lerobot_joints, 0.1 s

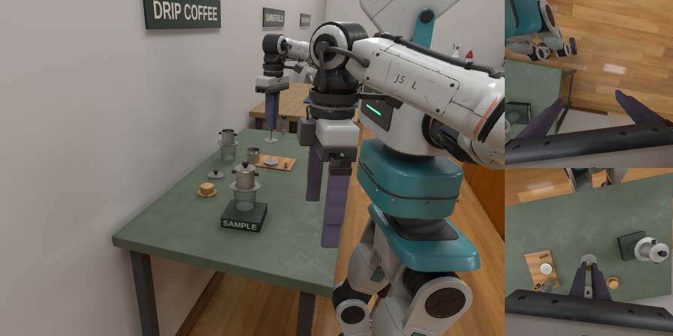R joints 116 64 -97 118 -72 98 -88, 378 -281 245, 0 1 -100, 61 79 1, 13. L joints 131 75 -106 120 111 -106 45, 339 345 278, 0 0 -100, 0 100 0, 128. Torso joints 384. Base. Camera 462 821 564, -2 -92 -40, -100 1 2
{"right_j1.pos": 115.6, "right_j2.pos": 64.1, "right_j3.pos": -97.5, "right_j4.pos": 117.6, "right_j5.pos": -72.5, "right_j6.pos": 98.3, "right_j7.pos": -88.3, "right_grip.pos": 10, "left_j1.pos": 131.5, "left_j2.pos": 75.5, "left_j3.pos": -106.2, "left_j4.pos": 119.5, "left_j5.pos": 111.1, "left_j6.pos": -105.9, "left_j7.pos": 45.5, "left_grip.pos": 100, "t1.pos": 384.1, "forward.pos": 0.0, "left.pos": 0.0, "turn_left.pos": 0.0}

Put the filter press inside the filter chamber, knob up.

{"right_j1.pos": 114.3, "right_j2.pos": 68.3, "right_j3.pos": -97.4, "right_j4.pos": 111.7, "right_j5.pos": -75.9, "right_j6.pos": 100.9, "right_j7.pos": -97.8, "right_grip.pos": 6, "left_j1.pos": 131.5, "left_j2.pos": 75.4, "left_j3.pos": -106.2, "left_j4.pos": 119.5, "left_j5.pos": 111.0, "left_j6.pos": -106.0, "left_j7.pos": 45.5, "left_grip.pos": 100, "t1.pos": 384.1, "forward.pos": -0.3, "left.pos": 0.0, "turn_left.pos": 0.0}
